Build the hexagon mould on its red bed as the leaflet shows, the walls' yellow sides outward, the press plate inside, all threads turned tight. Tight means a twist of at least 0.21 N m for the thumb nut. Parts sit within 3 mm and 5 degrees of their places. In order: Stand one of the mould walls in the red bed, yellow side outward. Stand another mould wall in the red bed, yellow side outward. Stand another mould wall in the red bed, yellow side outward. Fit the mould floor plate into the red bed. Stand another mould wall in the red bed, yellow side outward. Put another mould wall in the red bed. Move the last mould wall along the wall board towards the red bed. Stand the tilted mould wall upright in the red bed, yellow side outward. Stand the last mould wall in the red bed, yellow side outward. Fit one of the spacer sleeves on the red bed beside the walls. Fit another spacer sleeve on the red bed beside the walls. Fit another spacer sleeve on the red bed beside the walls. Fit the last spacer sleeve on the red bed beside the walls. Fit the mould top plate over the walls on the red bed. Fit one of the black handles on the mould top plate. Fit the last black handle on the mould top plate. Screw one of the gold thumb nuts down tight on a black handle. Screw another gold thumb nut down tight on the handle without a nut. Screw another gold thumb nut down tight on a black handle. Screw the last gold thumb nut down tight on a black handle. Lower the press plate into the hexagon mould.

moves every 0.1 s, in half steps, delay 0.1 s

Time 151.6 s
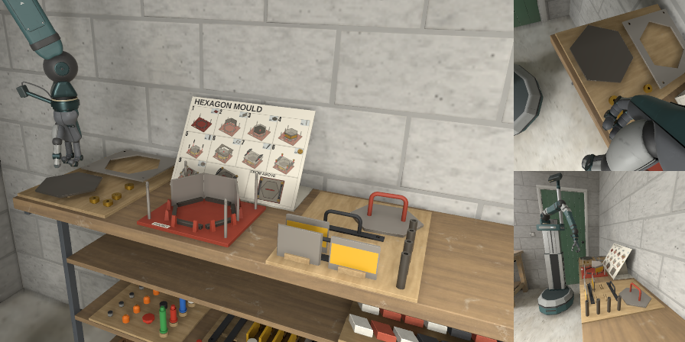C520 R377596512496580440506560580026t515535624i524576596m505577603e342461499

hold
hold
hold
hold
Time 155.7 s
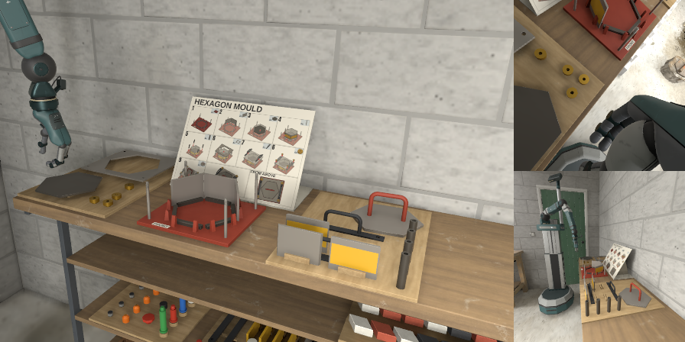C520 R361597530449580532567560457026t515526624i521567626m504567625e337456504

R479500514500560500500
R479500514500562500500
R478500516500562500500
R478500516500562500500
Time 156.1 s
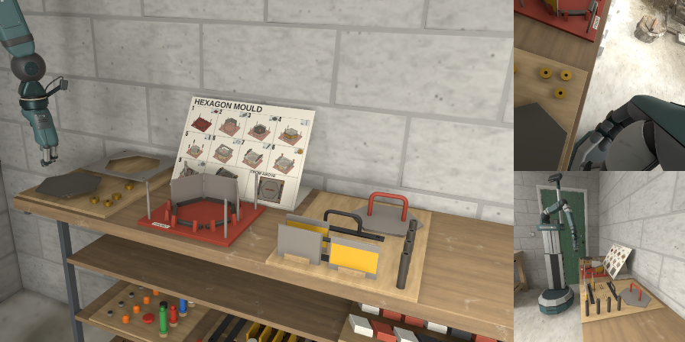C520 R358597533468580551543560433026t515526624i521567626m504567625e334455507

R478502516500562500500
R478500519500562500500
R477500517500560500500
R478500519500560500500
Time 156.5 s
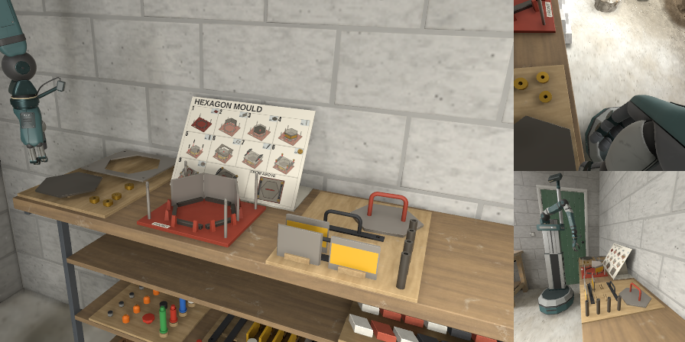C520 R354597537492580560510560421026t515526624i521567626m504567625e330454511

R478502519500560500500
R480512517499556502500
R482526514499546502500
R489540512500532500500
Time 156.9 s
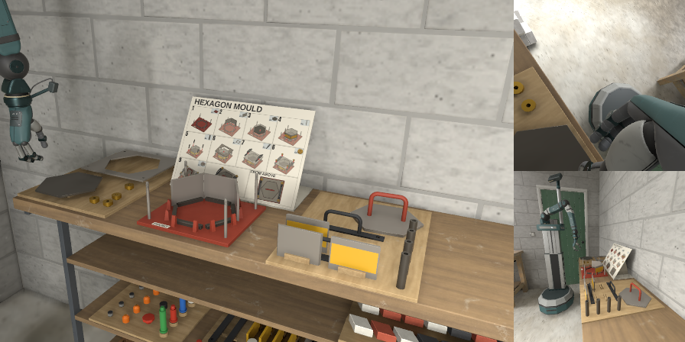C520 R351599541516580558478560423026t515526624i521567626m504567625e327456516

R494548505500520500500
R496554502500510500500
R499556502
R500556500
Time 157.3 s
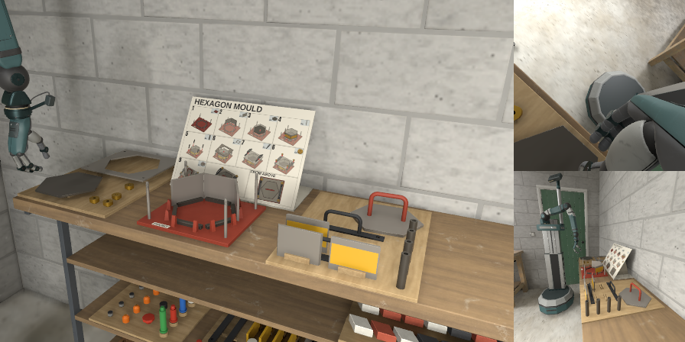C520 R350609542524580555468560427026t515526624i521567626m504567625e328466520

R500554497
R500550497
R500542500
R500528500
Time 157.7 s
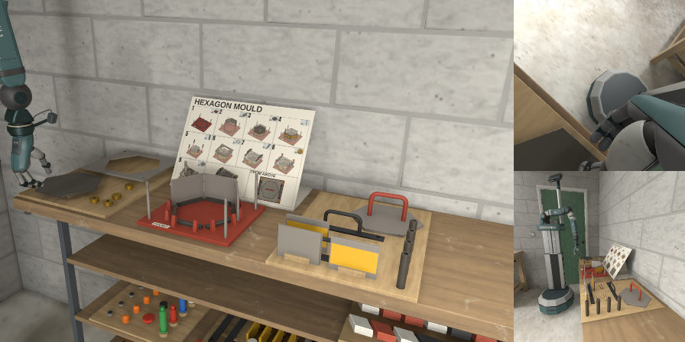C520 R350620542524580555469560427026t515526624i521567626m504567625e329476522

R498514499
hold
hold
R500498500
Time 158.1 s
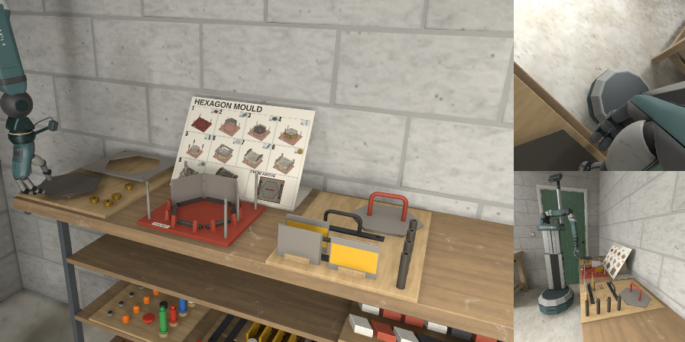C520 R350623542524580555469560427026t515526624i521567626m504567625e330477522

hold
R502502501
R502520507
R504538511
R503540510
